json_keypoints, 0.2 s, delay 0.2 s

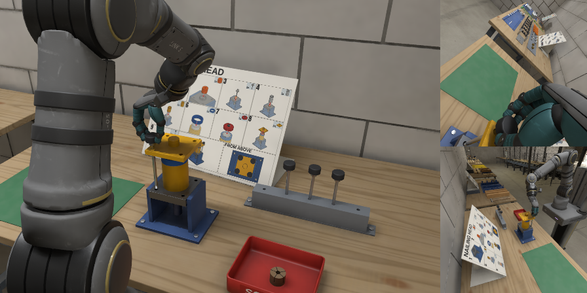R 458 148 231, 2 -1 -100, 21 98 0, 20, tips 13 22 104, 21 55 106, 5 55 105. Base. Camera -177 -264 605, 82 33 -47, 38 -92 0
{"arm": {"points": [455.8, 148.8, 351.1, 454.0, 128.3, 231.2, 462.6, 167.2, 231.1], "thumb": [13.4, 22.3, 104.3], "index": [20.7, 54.5, 105.5], "middle": [4.6, 55.0, 104.9]}, "base": [0.0, 0.0, 0.000]}

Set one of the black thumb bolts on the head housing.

{"arm": {"points": [456.7, 147.8, 344.6, 456.7, 135.4, 224.6, 462.1, 159.8, 224.7], "thumb": [15.7, 41.1, 98.4], "index": [18.7, 44.6, 102.5], "middle": [5.2, 46.8, 101.8]}, "base": [-0.1, -0.1, 0.000]}
